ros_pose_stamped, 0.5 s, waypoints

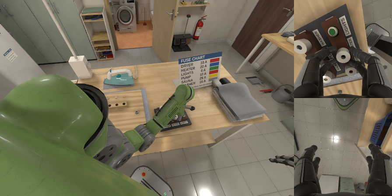R 468 -413 205, 0 1 -100, 58 81 1, 126, tips 18 -74 147, 18 74 147, -18 74 147, -18 -74 147. L 509 118 69, 0 0 -100, -90 -44 0, 30, tips 19 23 147, 18 -24 146, -18 -24 147, -18 24 147. Base. Head 37 53. Camera 93 44 774, 48 37 -80, 60 -80 0
right_pose: {position: {x: 0.4684, y: -0.4135, z: 0.2047}, orientation: {x: 0.307, y: 0.952, z: 0.004, w: 0.000}}
right_gripper: {position: 0.1261}
right_thumb: {thumb_x: 0.0184, thumb_y: -0.0739, thumb_z: 0.1467}
right_index: {index_x: 0.0184, index_y: 0.0737, index_z: 0.1467}
right_middle: {middle_x: -0.0184, middle_y: 0.0737, middle_z: 0.1467}
right_ring: {ring_x: -0.0184, ring_y: -0.0737, ring_z: 0.1467}
left_pose: {position: {x: 0.5092, y: 0.1182, z: 0.0694}, orientation: {x: 0.848, y: -0.531, z: -0.001, w: 0.001}}
left_gripper: {position: 0.0303}
left_thumb: {thumb_x: 0.0189, thumb_y: 0.0227, thumb_z: 0.1469}
left_index: {index_x: 0.0184, index_y: -0.0236, index_z: 0.1464}
left_middle: {middle_x: -0.0184, middle_y: -0.0236, middle_z: 0.1467}
left_ring: {ring_x: -0.0184, ring_y: 0.0237, ring_z: 0.1465}
base: {forward: 0.0000, left: 0.0000, turn_left: 0.000}
head: {pan: 0.648, tilt: 0.920}

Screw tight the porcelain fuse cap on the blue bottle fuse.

right_pose: {position: {x: 0.4683, y: -0.4129, z: 0.2050}, orientation: {x: 0.307, y: 0.952, z: 0.004, w: 0.000}}
right_ring: {ring_x: -0.0184, ring_y: -0.0736, ring_z: 0.1467}
left_pose: {position: {x: 0.5083, y: 0.1186, z: 0.0705}, orientation: {x: 0.847, y: -0.531, z: -0.001, w: 0.001}}
left_gripper: {position: 0.0029}
left_thumb: {thumb_x: 0.0189, thumb_y: 0.0147, thumb_z: 0.1469}
left_index: {index_x: 0.0184, index_y: -0.0138, index_z: 0.1455}
left_middle: {middle_x: -0.0184, middle_y: -0.0148, middle_z: 0.1457}
left_ring: {ring_x: -0.0184, ring_y: 0.0136, ring_z: 0.1456}
base: {forward: -0.0001, left: 0.0002, turn_left: 0.000}
head: {pan: 0.647, tilt: 0.920}
